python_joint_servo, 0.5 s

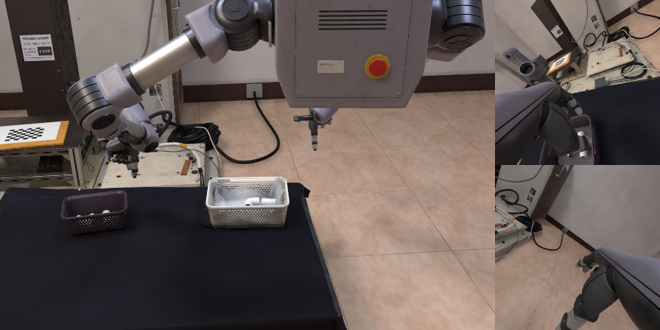R joints 46 -17 21 130 22 -134, 691 22 428, 27 0 -96, 96 0 27, 96, tips 15 -12 123, 26 105 124, 5 106 125, -16 106 122, -40 102 103. L joints -40 60 103 6 -41 82, 326 579 472, 0 0 -100, -79 -62 -1, 24, tips 15 -19 124, 23 -73 126, 5 -43 74, -11 -40 66, -27 -37 59. Torso joints 142. Base. Camera -1149 119 1210, 90 7 -44, 7 -100 -2
right.servo_j([0.810, -0.292, 0.372, 2.271, 0.381, -2.340])
right.gripper.move(0.096)
right.move_thumb(0.015, -0.012, 0.123)
right.move_index(0.026, 0.105, 0.124)
right.move_middle(0.005, 0.106, 0.125)
right.move_ring(-0.016, 0.106, 0.122)
right.move_little(-0.040, 0.102, 0.103)
left.servo_j([-0.700, 1.047, 1.790, 0.112, -0.717, 1.434])
left.gripper.move(0.024)
left.move_thumb(0.015, -0.019, 0.124)
left.move_index(0.023, -0.073, 0.126)
left.move_middle(0.005, -0.043, 0.074)
left.move_ring(-0.011, -0.040, 0.066)
left.move_little(-0.027, -0.037, 0.059)
torso.move(0.142)
base.move(0.000, 0.000, 0.000)

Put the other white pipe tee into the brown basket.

right.servo_j([0.811, -0.293, 0.368, 2.267, 0.380, -2.334])
left.servo_j([-0.647, 0.974, 1.921, 0.107, -0.880, 1.365])
left.move_ring(-0.011, -0.040, 0.065)
left.move_little(-0.027, -0.038, 0.059)
